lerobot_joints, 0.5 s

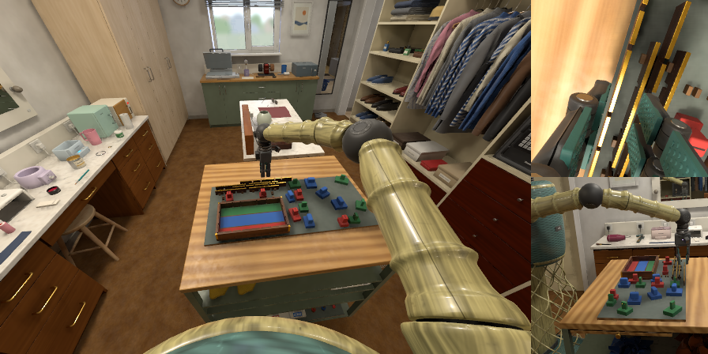R joints 101 2 55 56 120 69 -58, 932 82 98, 0 0 -100, -97 -22 0, 28. Torso joints 721. Base. Camera 135 8 720, 77 7 -63, 9 -100 0
{"j1.pos": 100.7, "j2.pos": 2.4, "j3.pos": 54.9, "j4.pos": 55.9, "j5.pos": 119.9, "j6.pos": 69.2, "j7.pos": -58.5, "grip.pos": 25, "t1.pos": 720.9, "forward.pos": 0.0, "left.pos": 0.0, "turn_left.pos": 0.0}

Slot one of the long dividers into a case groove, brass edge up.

{"j1.pos": 99.5, "j2.pos": 2.4, "j3.pos": 54.7, "j4.pos": 55.0, "j5.pos": 119.3, "j6.pos": 68.3, "j7.pos": -59.1, "grip.pos": 11, "t1.pos": 720.9, "forward.pos": 0.0, "left.pos": 0.0, "turn_left.pos": 0.0}
